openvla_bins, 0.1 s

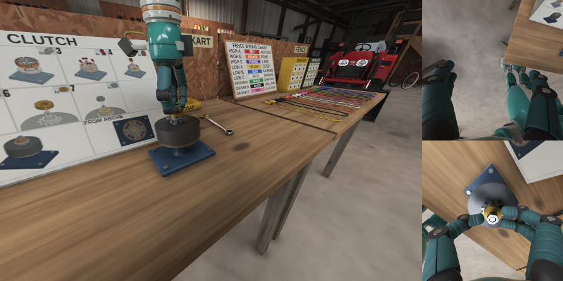R -77 -65 307, 1 87 50, 0 -50 87, 25, tips 0 -22 129, 12 21 130, -12 20 130. L -489 -131 -203, 0 87 50, 70 -36 62, 126, tips 0 75 145, 12 -74 147, -12 -74 147. Base. Head -46 30. Camera 213, 0 -87 -50

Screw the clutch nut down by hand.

128 128 127 128 91 107 49 128 128 128 128 127 128 128 128 128 128 128 128 128 128 128 255 128 128 128 128 128 128 128 128 128 128 128 128 128 128
